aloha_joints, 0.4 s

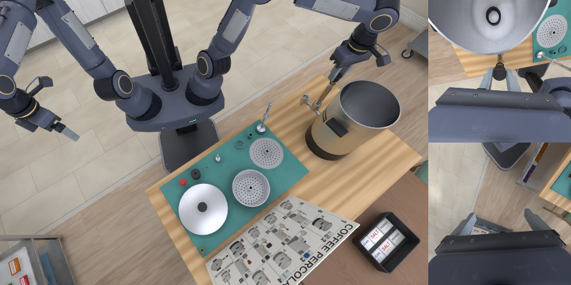R joints 23 -20 5 109 -17 85 22, 250 -359 294, 0 0 -100, 64 77 0, 110. L joints 21 10 -33 71 -7 85 129, 300 584 288, 0 0 -100, 5 -100 0, 29. Torso joints 541. Base. Camera 680 55 872, -40 8 -91, 27 96 -3
[0.366, 0.167, -0.577, 1.234, -0.114, 1.484, 2.259, 0.26, 0.403, -0.354, 0.092, 1.907, -0.300, 1.477, 0.391, 1.00, 0.541, 0.000, 0.000, 0.000]

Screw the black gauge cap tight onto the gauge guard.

[0.367, 0.180, -0.575, 1.238, -0.108, 1.470, 2.264, 0.00, 0.403, -0.354, 0.091, 1.907, -0.300, 1.477, 0.391, 1.00, 0.541, 0.000, 0.000, 0.000]
